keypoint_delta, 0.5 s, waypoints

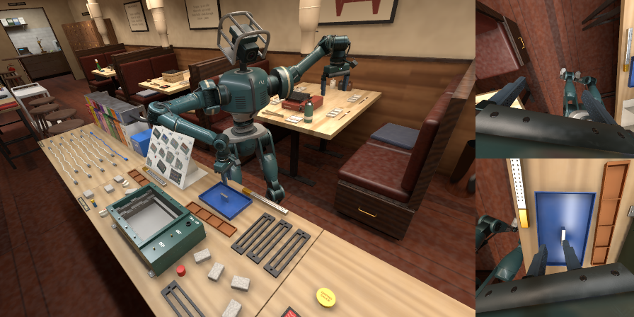R -114 688 893, 1 100 1, -51 1 -86, 30. L 434 382 1140, 0 100 0, -95 0 -32, 110. Base. Camera 814, -5 54 84, 100 9 0

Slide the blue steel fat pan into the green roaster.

R474534494509501491490501506 L500500500 B500500500
